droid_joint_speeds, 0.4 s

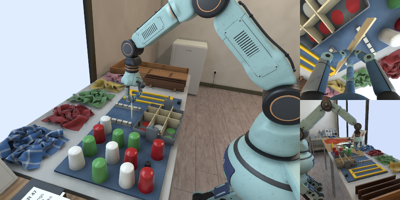R joints 15 34 88 3 50 -40, 523 -144 923, 0 0 -100, 92 39 0, 0, tips 0 -9 145, 4 4 145, -6 4 144. Torso joints 271. Base. Camera 265 562 1331, 20 -86 -47, -96 -26 8

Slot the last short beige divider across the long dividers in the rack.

[-0.02, -0.22, 0.40, 0.01, -0.18, -0.68, 0.74, 0.000, 0.000, 0.000, 0.000, 0.000, 0.000, 0.000, 0.000, 0.000, 0.000, 0.000, 0.000, 0.000]
